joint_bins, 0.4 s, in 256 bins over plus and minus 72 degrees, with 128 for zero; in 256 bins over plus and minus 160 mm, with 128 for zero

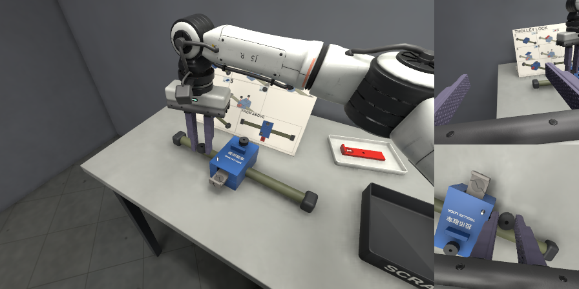R joints 95 2 -88 62 -86 95 -99, 523 18 900, 0 0 -100, 35 94 0, 27. L joints -14 42 56 114 114 -70 139, 426 414 1057, 81 -58 -7, -58 -81 3, 128. Torso joints 278. Base. Camera 153 -4 1252, 73 -3 -68, -5 -100 0

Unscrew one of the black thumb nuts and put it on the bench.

125 123 125 121 126 123 204 42 128 128 128 128 128 128 128 255 128 128 128 128
